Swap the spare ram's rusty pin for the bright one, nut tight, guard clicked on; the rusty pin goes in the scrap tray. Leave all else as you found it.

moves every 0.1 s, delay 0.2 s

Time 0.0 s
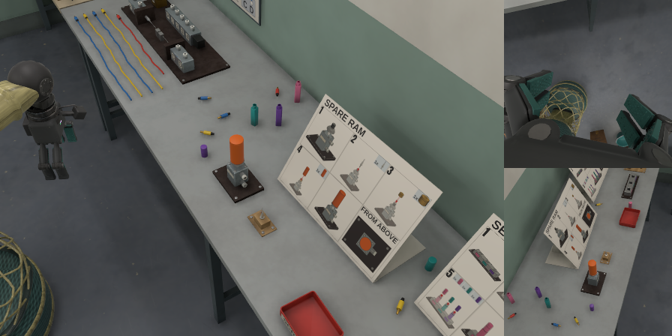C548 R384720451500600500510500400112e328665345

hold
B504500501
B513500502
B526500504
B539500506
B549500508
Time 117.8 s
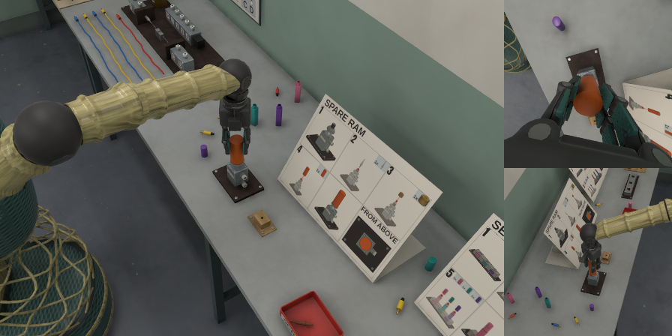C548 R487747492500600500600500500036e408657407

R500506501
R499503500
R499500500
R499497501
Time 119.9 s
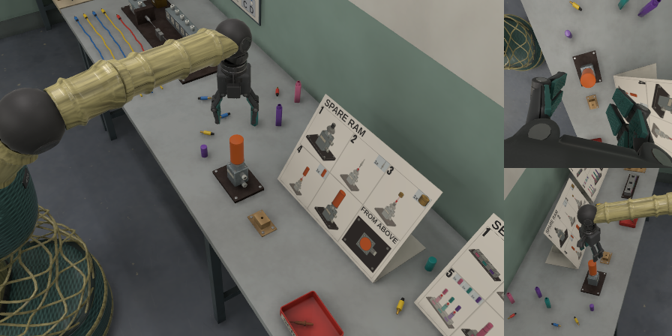C548 R487720492500600500600500500080e402651407

hold
hold
hold
hold
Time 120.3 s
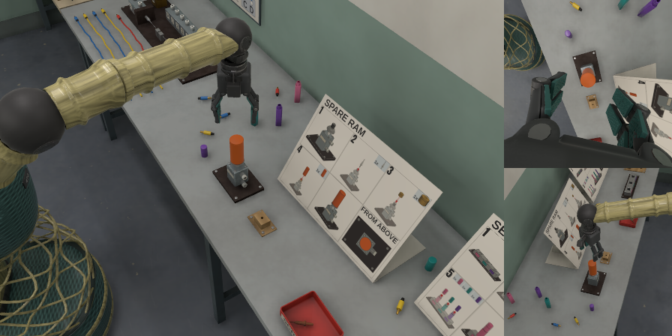C548 R487720492500600500600500500080e402651408

hold
hold
hold
hold
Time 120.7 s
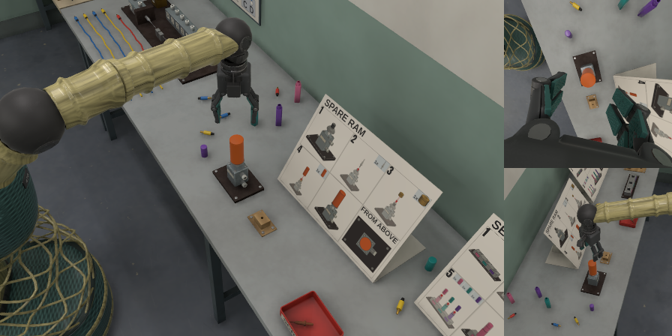C548 R487720492500600500600500500080e402651408

hold
hold
hold
hold
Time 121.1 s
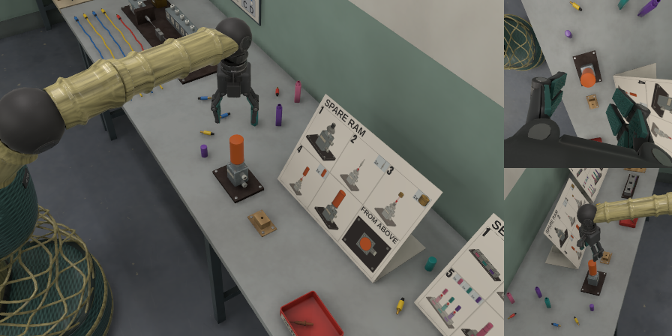C548 R487720492500600500600500500080e402651408

done
